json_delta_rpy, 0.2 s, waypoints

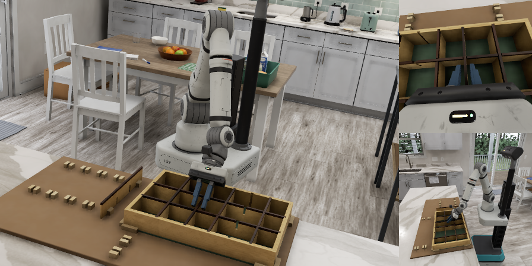R 500 286 76, 67 14 -73, 20 -98 0, 20. Base. Camera 1666 880 835, -82 -44 -38, -50 86 11

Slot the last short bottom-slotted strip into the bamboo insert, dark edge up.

{"arm": {"position": {"x": 5.4, "y": -32.9, "z": 65.8}, "rotation": {"roll": 0.1, "pitch": 0.4, "yaw": -0.2}, "grip": 0.31}}
